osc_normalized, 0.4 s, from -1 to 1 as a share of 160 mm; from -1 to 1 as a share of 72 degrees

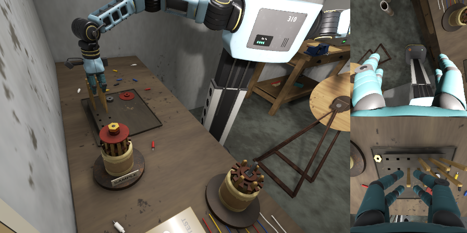R 179 -701 996, 0 0 -100, -88 -48 0, 18, tips 19 -17 131, 19 17 131, -19 17 131, -19 -17 131. L 421 150 1259, 0 0 -100, 0 -100 0, 112, tips 19 66 131, 19 -66 131, -19 -66 131, -19 66 131. Base. Camera 819 -469 1390, -76 13 -63, 7 99 11

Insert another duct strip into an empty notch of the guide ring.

[-0.002, -0.003, -0.063, 0.001, 0.001, -0.007, 0.69, 0.000, 0.000, 0.000, 0.000, 0.000, 0.000, 0.000, 0.000, 0.000, 0.000, 0.000, 0.000, 0.000, 0.000, 0.000, 0.000, 0.000, 0.000, -1.00, 0.000, 0.000, 0.000, 0.000, 0.000, 0.000, 0.000, 0.000, 0.000, 0.000, 0.000, 0.000, 0.000, 0.000, 0.000]
